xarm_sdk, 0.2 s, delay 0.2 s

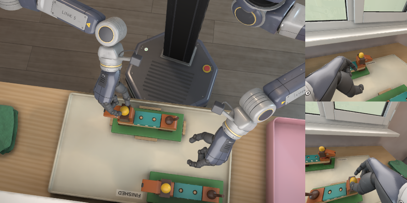R 449 -58 202, 15 45 -88, 95 -32 0, 12, tips 15 28 125, 15 66 126, 6 44 74, -10 40 66, -22 39 59. L 504 180 190, 12 -58 -81, -98 -21 0, 30, tips 15 -16 124, 15 -79 126, 7 -43 74, -10 -40 66, -21 -39 60. Base. Camera 645 103 1053, -27 -9 -96, -33 94 0
right.set_servo_cartesian([449.5, -57.8, 202.3, 179.9, -28.1, 71.6])
right.set_gripper_position(105)
right.move_thumb(15.1, 28.0, 124.5)
right.move_index(15.1, 66.2, 125.5)
right.move_middle(5.9, 43.6, 73.7)
right.move_ring(-9.7, 40.4, 65.7)
right.move_little(-21.7, 38.9, 59.5)
left.set_servo_cartesian([503.6, 180.0, 190.2, 179.9, -36.0, -78.0])
left.set_gripper_position(269)
left.move_thumb(14.9, -15.6, 123.9)
left.move_index(15.2, -78.7, 125.6)
left.move_middle(6.5, -43.3, 73.7)
left.move_ring(-9.7, -40.3, 66.2)
left.move_little(-21.0, -38.7, 59.8)
base.move(0.0, 0.0, 0.0)

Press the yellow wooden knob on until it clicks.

right.set_servo_cartesian([449.5, -58.1, 203.8, 179.6, -27.5, 71.7])
right.set_gripper_position(0)
right.move_thumb(15.2, 35.2, 124.3)
right.move_index(15.7, 57.0, 125.3)
right.move_middle(5.9, 43.7, 74.9)
right.move_ring(-9.7, 40.4, 66.7)
right.move_little(-20.7, 38.9, 59.5)
left.set_servo_cartesian([503.6, 179.8, 190.1, 179.9, -36.0, -78.0])
left.set_gripper_position(271)
left.move_thumb(14.8, -15.7, 123.9)
left.move_index(15.5, -78.2, 124.8)
left.move_middle(6.5, -43.2, 73.8)
left.move_ring(-9.8, -40.4, 65.9)
left.move_little(-20.7, -38.6, 59.8)
base.move(-0.1, 0.0, 0.0)
